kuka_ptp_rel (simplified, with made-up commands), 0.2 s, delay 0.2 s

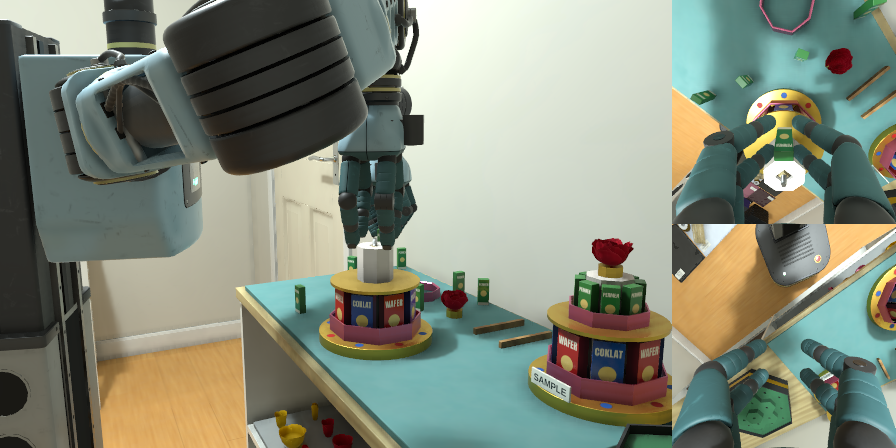R joints 99 66 -76 135 108 -103 3, 326 -202 277, 0 0 -100, 36 93 0, 35, tips 19 -26 131, 19 25 131, -19 26 131, -19 -26 131. L joints 113 55 -112 112 -79 82 24, 441 215 198, 0 0 -100, 86 -51 0, 16, tips 18 16 131, 19 -16 131, -19 -17 131, -19 17 131. Torso joints 666. Base. Camera 195 -814 398, 14 97 -18, 99 -15 -2

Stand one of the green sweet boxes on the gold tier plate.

R: GRIP(34.8)
L: PTP_REL {A1 -1.61, A2 -0.86, A3 -0.02, A4 -1.80, A5 1.30, A6 -0.58, A7 -2.17}
L: GRIP(16.1)
L: SET_middle({middle_x 0.0, middle_y 1.8, middle_z -1.3})
